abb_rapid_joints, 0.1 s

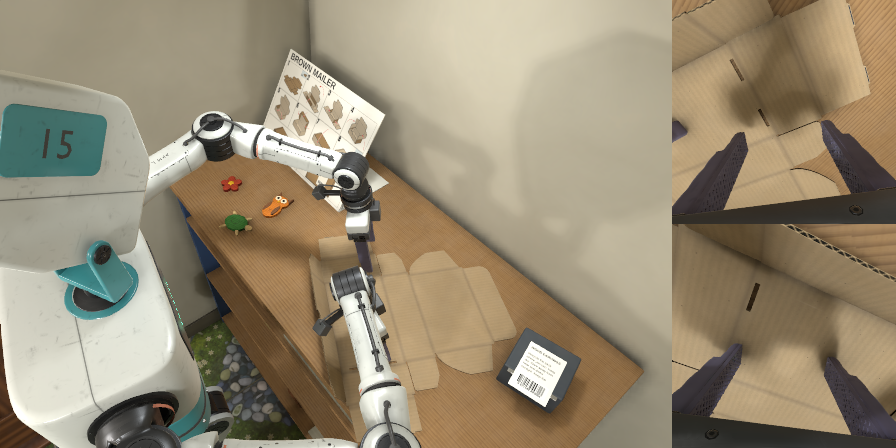R joints 82 29 -90 102 69 -85 78, 496 -95 17, 24 -2 -97, 7 100 0, 94. L joints 96 20 -99 71 96 -75 15, 589 82 75, 14 -12 -98, 58 82 -2, 85. Torso joints 366. Base. Camera 180 -496 979, 32 58 -75, 87 -49 0
T_ROB_R: MoveAbsJ [82.1,28.8,-89.8,101.8,68.8,-84.7,77.9], vmax, fine, tool0;
T_ROB_R: g_MoveTo 94.5;
T_ROB_L: MoveAbsJ [96.1,20.1,-98.8,70.7,96.2,-75.1,14.8], vmax, fine, tool0;
T_ROB_L: g_MoveTo 84.9;
Set_torso [365.6];
Set_base [0.0,0.0,0.0];

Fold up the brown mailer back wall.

T_ROB_R: MoveAbsJ [80.7,29.9,-91.8,105.8,62.8,-83.2,81.8], vmax, fine, tool0;
T_ROB_R: g_MoveTo 95.0;
T_ROB_L: MoveAbsJ [93.2,17.0,-98.6,62.8,96.0,-73.6,18.8], vmax, fine, tool0;
Set_base [0.1,0.0,0.0];
